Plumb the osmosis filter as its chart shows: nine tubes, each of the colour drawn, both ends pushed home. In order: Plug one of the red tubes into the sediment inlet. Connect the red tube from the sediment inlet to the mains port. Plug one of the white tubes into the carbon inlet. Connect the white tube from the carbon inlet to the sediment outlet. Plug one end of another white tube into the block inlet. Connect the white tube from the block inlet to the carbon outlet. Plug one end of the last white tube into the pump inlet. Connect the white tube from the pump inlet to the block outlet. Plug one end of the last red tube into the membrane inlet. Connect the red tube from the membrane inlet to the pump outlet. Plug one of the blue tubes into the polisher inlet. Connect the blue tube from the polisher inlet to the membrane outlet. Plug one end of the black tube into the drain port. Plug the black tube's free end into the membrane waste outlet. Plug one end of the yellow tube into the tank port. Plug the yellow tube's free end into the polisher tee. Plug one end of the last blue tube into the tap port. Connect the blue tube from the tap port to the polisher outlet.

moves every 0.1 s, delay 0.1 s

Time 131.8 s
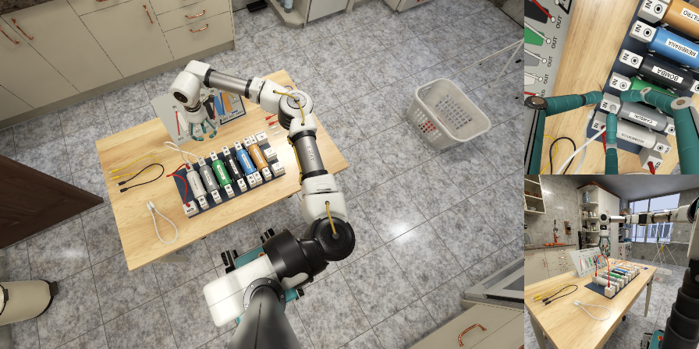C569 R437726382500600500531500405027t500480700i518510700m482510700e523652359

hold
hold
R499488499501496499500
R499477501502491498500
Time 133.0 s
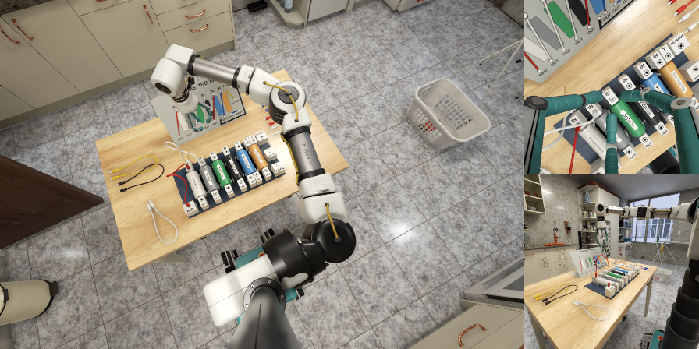C569 R437708387512598513578499437027t500480700i518510700m482510700e516640356

R498493510503465487500
R498495510503466487500
R499497509502470487500
R499498507501474488500
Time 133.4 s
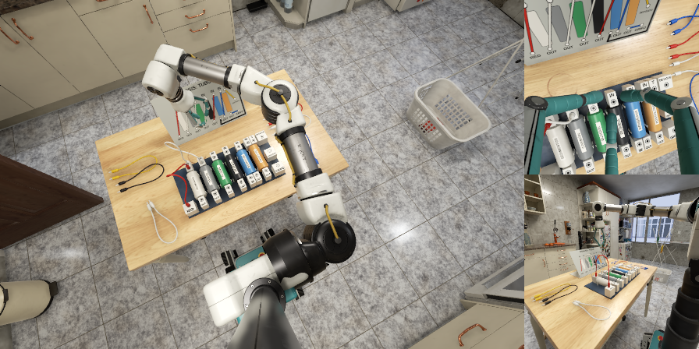C569 R437706392520596522595487472027t500480700i518510700m482510700e510636354

R499499505501481491500
R499499503501486494500
hold
hold
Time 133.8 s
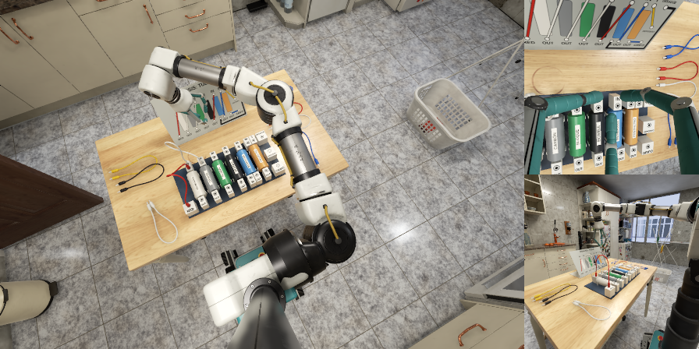C569 R438706394524593528597477494027t500480700i518510700m482510700e507635353

R500498499500499499500
hold
hold
R499499498
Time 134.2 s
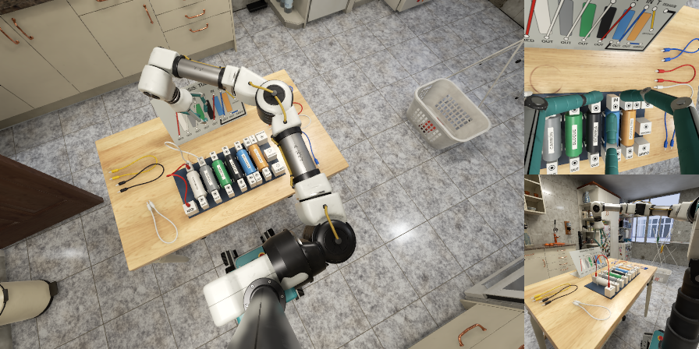C569 R438706395524593528597476495027t500480700i518510700m482510700e507635353

B499503500
B495511500
B490524500
B486538499
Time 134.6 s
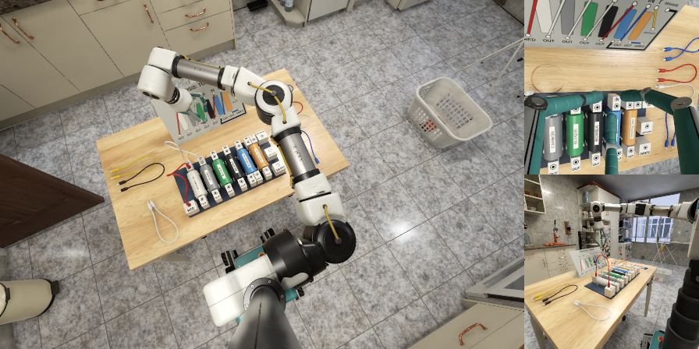C569 R436706394524593528597476495027t500480700i518510700m482510700e505635352

B482549499
B479556499
B477559500
B477559499
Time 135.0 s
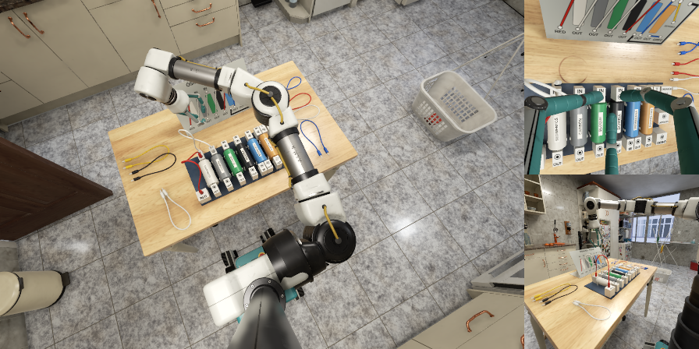C569 R434706393524593528597476495027t500480700i518510700m482510700e504635353

B478556499
B480550499
B483541500
B487531500
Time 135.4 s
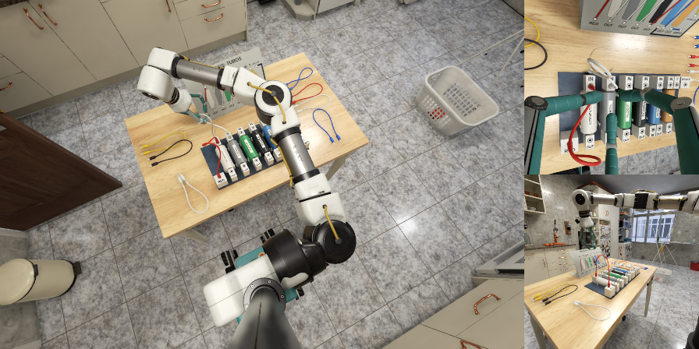C569 R438706395525593529597476495027t500480700i518510700m482510700e510635355

B492519500
hold
hold
hold
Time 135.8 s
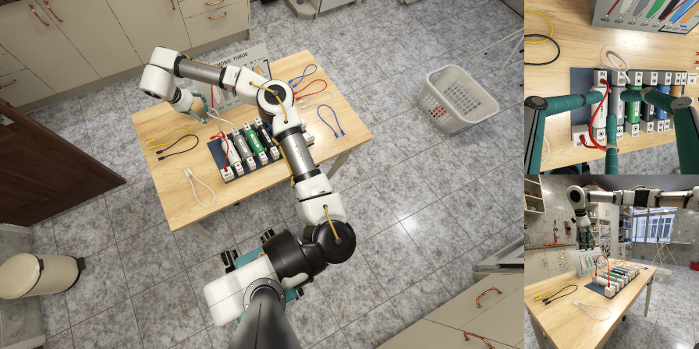C569 R440706396525593529597476495027t500480700i518510700m482510700e511635355

hold
hold
hold
hold
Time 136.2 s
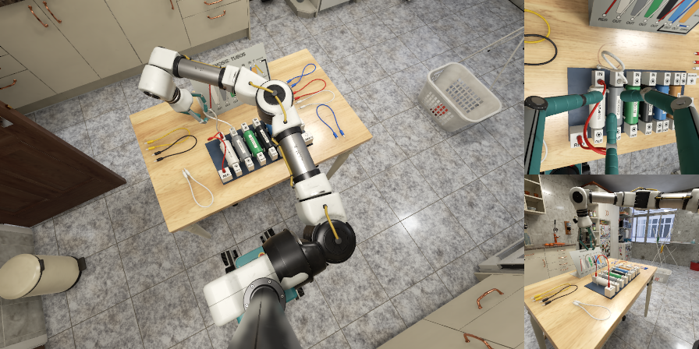C569 R438706395524593528597476495027t500480700i518510700m482510700e507635353

hold
hold
hold
R501499501500494497500
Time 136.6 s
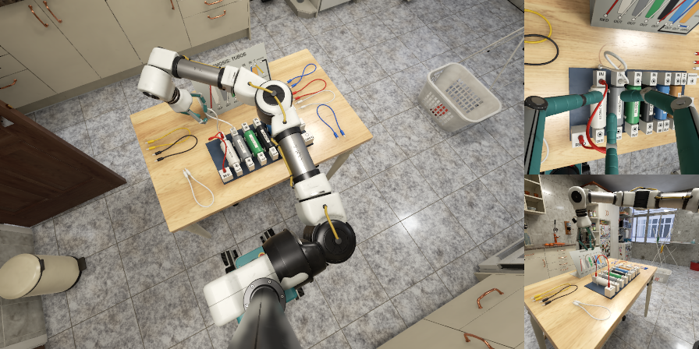C569 R438706395524593528597476495027t500480700i518510700m482510700e507635353

R501499504500486493500
R501500506499478488500
R500502508499474485500
R499505509498471482500
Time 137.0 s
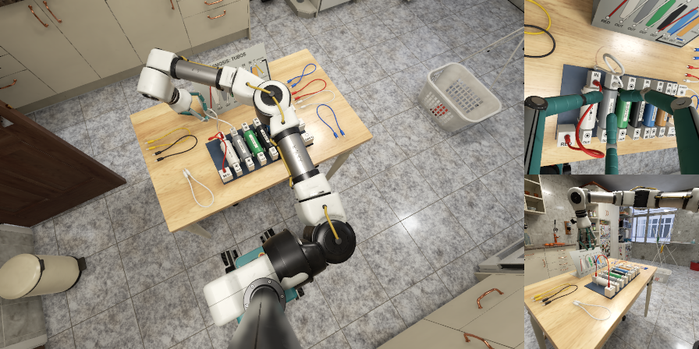C569 R438706397527591532594468511027t500480700i518510700m482510700e505635352

R498508510498469480500
R498514510497468479500
R497520509496468478500
R497531509495469477500
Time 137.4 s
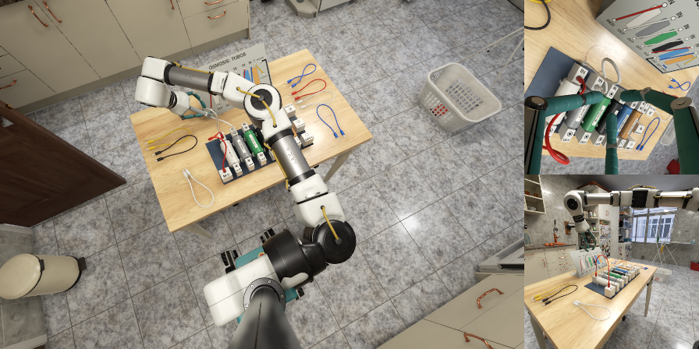C569 R438709401535585540575449543027t500480700i518510700m482510700e500635350

R497541508495470477500
R497553507495473478500
R498562506495476480500
R498570504496480483500
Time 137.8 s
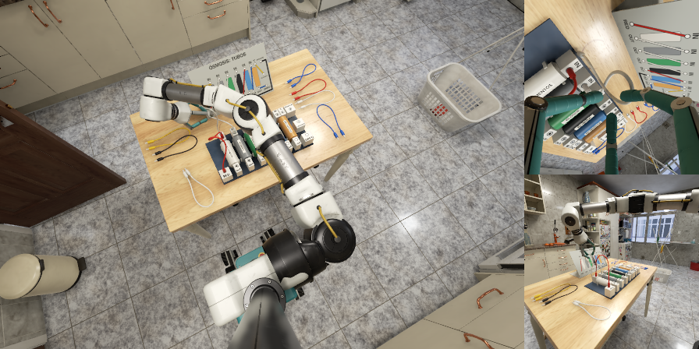C569 R438723405541578548541438567027t500480700i518510700m482510700e493642347

R499572502497485487500
R499567501498490491500
R499558500499494495500
R499544499499496498500
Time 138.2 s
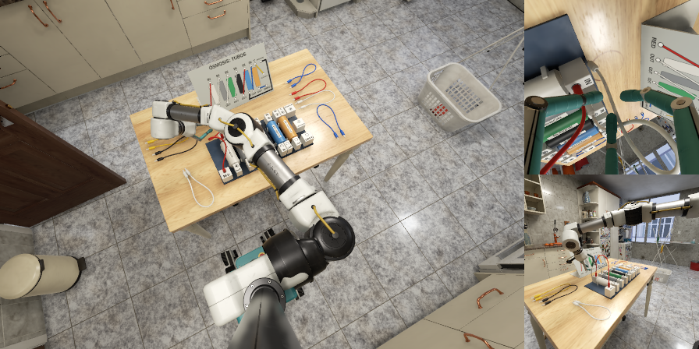C569 R438747406544573552519436574027t500480700i518510700m482510700e485657343

R500530499500498499500
R500516499
hold
hold
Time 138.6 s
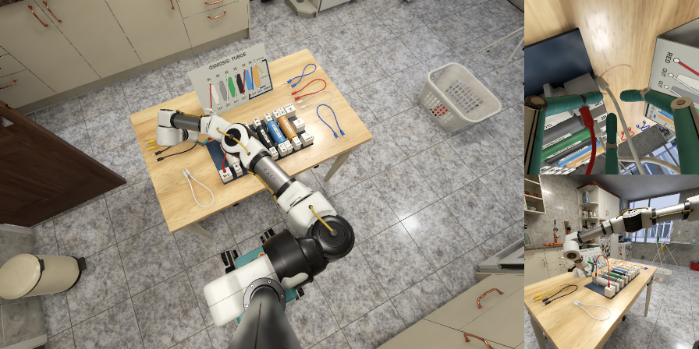C569 R438757407545573552516436575027t500480700i518510700m482510700e482666340

R500499498
hold
hold
R505505503501501501500t500503499i496498499m504498499
R509511508501502502500t500508497i489494496m510494496
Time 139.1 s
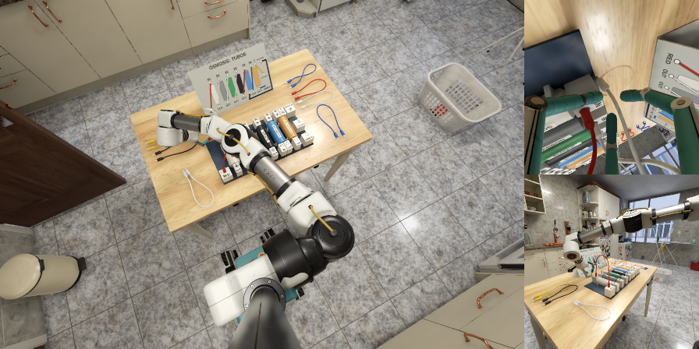C569 R438758407544573553516436575027t500480700i517510700m482510700e482666340

R512516512501503502500t500503499i495498499m504498499
R512515512501502502500t500498501i502502501m498501501
R509512509t500496502
R506508505i504502501
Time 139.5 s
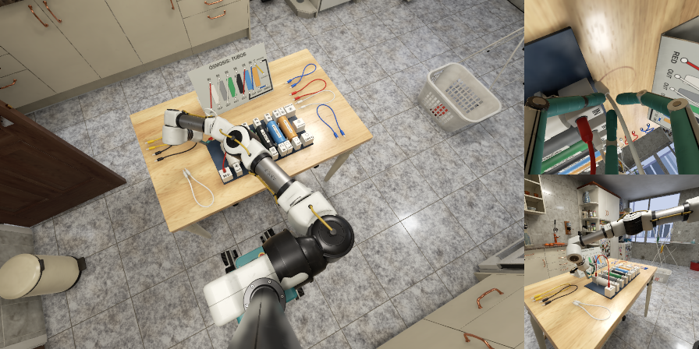C569 R441763411544573552520436574019t500483699i513508699m486508699e483669340

R504504502
Rt500498501
hold
Rt500502500i498499500m502499500
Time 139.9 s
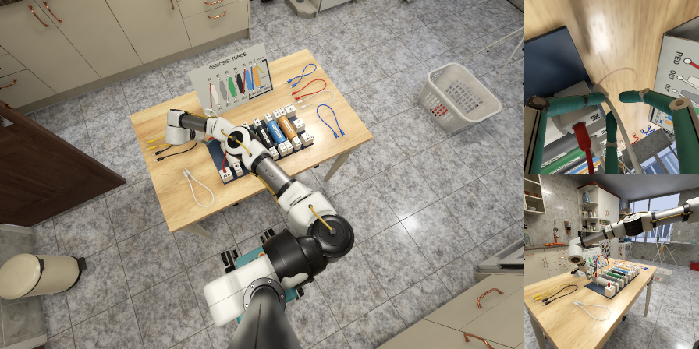C569 R443765412544573552520435574022t500483699i515509700m484509699e484671340

Rt500505500i496497500m504498500
hold
Rt500505500i496497500m504498500
Rt500505500i495498500m504498500
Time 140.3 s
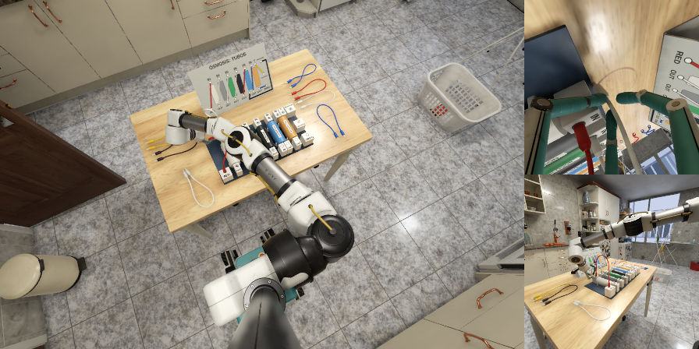C569 R443765412544573552520435574014t500487700i512506699m488507699e484671340

Rt500505500i495498500m504498500
Rt500505500i495498500m504497500
Rt500506500i496497500m504497500
Rt500506500i495497500m504497500
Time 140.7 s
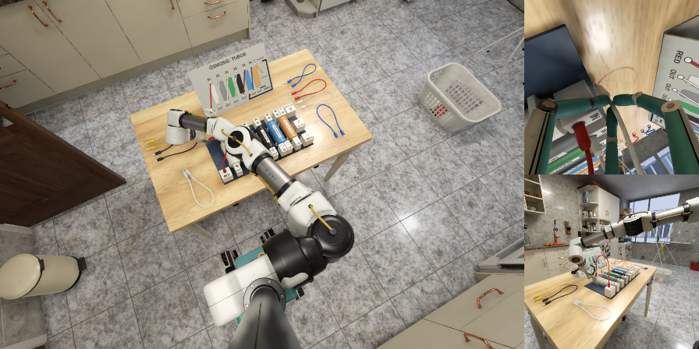C569 R443765412544573552520435574005t500491700i507504700m491505700e484671340

Rt500507499i494497499m505496499
Rt500503499i493496499m506496499
Ri497498499m507495499
Rt500509497i492495497m507495497
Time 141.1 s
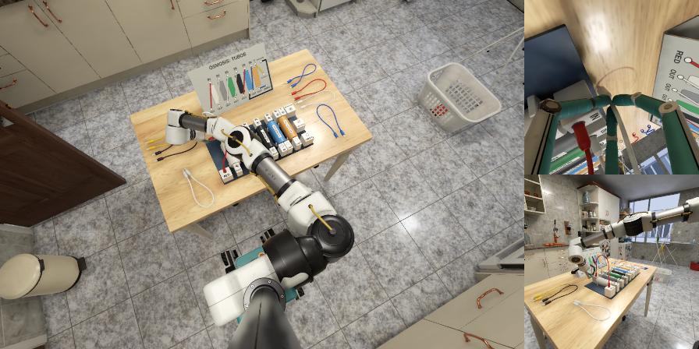C569 R443765412544573552520435574004t500492701i507504701m492505701e484671340

Rt500514495i486492494m513492494
hold
Ri487492494
hold
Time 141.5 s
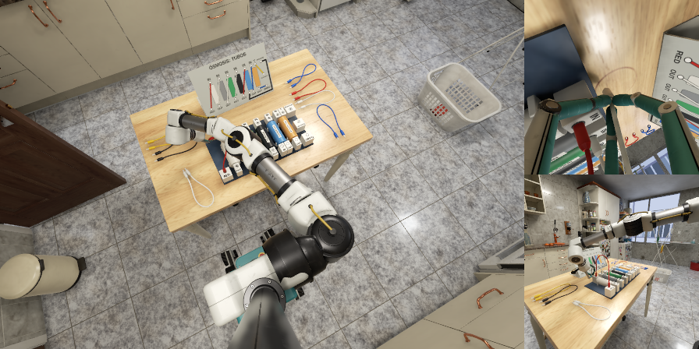C569 R443765412544573552520435574003t500492701i506504701m492505701e484671340

Rm513493494
hold
hold
hold
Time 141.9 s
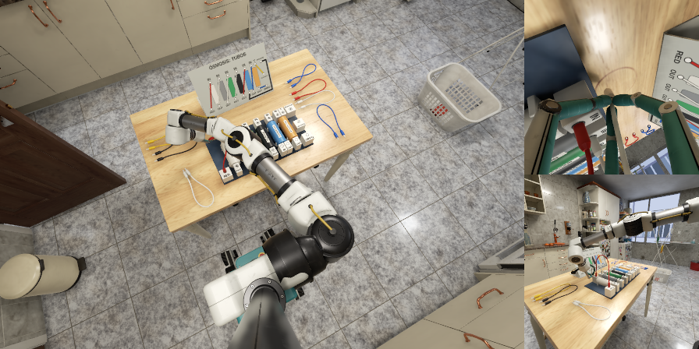C569 R443765412544573552520435574003t500493701i506504701m492505701e484671340

hold
hold
hold
R500491498
R500482498
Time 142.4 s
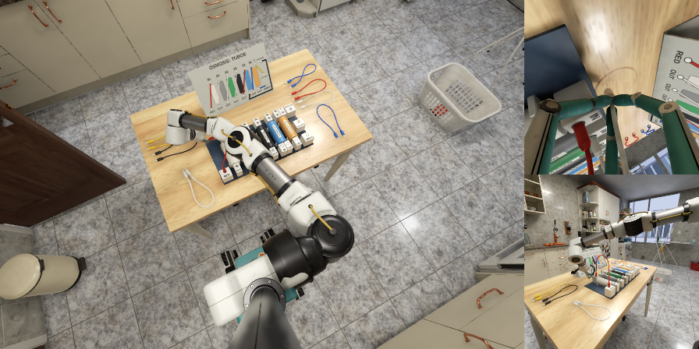C569 R443765412544573552520435574003t500493701i506504701m492505701e484671340

R500472498
R500465498
R501458498t500513495i486492494m513492494
R501453497499500500500m514492494
